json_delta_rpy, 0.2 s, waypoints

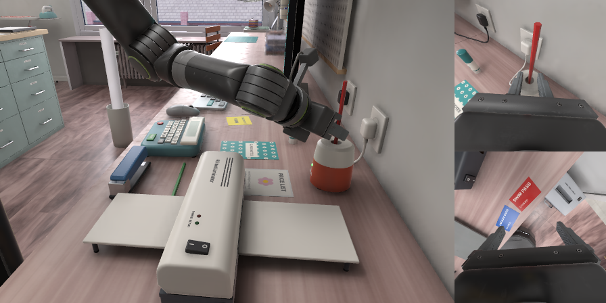R 641 -234 850, 0 0 -100, 0 -100 0, 110. L 472 631 859, 12 86 -50, 99 -14 0, 30. Camera 784 108 1094, -70 57 -44, 63 78 0

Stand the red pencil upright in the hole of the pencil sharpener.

{"right": {"position": {"x": -0.1, "y": 0.0, "z": -0.3}, "rotation": {"roll": 0.0, "pitch": -0.1, "yaw": 0.0}}, "left": {"position": {"x": -0.7, "y": -7.2, "z": 4.0}, "rotation": {"roll": -1.0, "pitch": -0.1, "yaw": 0.0}, "grip": 0.64}}
